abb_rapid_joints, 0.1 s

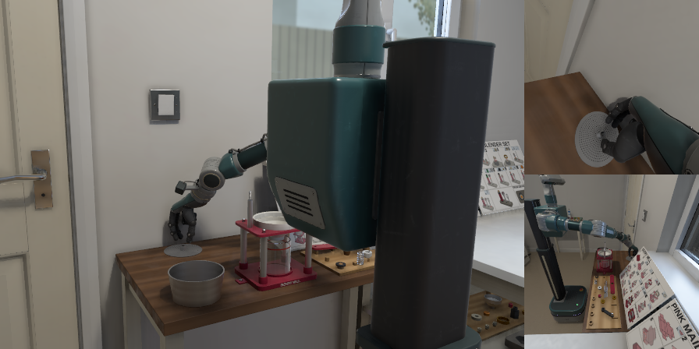R joints 87 10 -118 58 78 -32 40, 711 37 42, 0 0 -100, 92 39 0, 28, tips 15 25 124, 24 68 126, 6 68 125, -10 40 66, -22 39 59. Torso joints 677. Base. Camera -461 449 445, 86 -49 -18, -49 -87 2
MoveAbsJ [87.3,10.2,-118.3,57.6,78.4,-31.8,40.1], vmax, fine, tool0;
g_MoveTo 27.8;
Set_thumb [14.9,25.4,124.1];
Set_index [23.8,68.4,125.6];
Set_middle [6.3,68.0,125.1];
Set_ring [-9.9,39.9,65.8];
Set_little [-21.6,39.1,59.5];
Set_torso [677.2];
Set_base [0.0,0.0,0.0];

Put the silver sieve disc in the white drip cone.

MoveAbsJ [85.9,9.3,-118.4,55.9,77.9,-31.7,40.4], vmax, fine, tool0;
Set_thumb [15.0,25.1,124.1];
Set_index [23.7,68.0,125.8];
Set_middle [6.3,68.2,125.1];
Set_ring [-9.9,40.4,66.3];
Set_little [-21.0,39.1,59.8];
Set_base [0.1,-0.1,0.0];
